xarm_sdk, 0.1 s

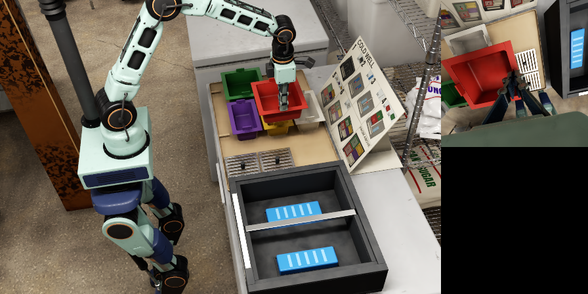R 547 51 236, 0 0 -100, 0 -100 0, 3. Base. Camera 289 -1151 1316, 2 70 -72, 99 -12 -9
arm.set_servo_cartesian([546.7, 51.0, 236.3, 179.8, -0.3, 0.3])
arm.set_gripper_position(19)
base.move(0.0, 0.0, 0.0)

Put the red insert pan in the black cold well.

arm.set_servo_cartesian([527.1, -9.9, 237.4, 179.8, -0.1, 0.2])
arm.set_gripper_position(0)
base.move(-0.1, 0.0, 0.0)
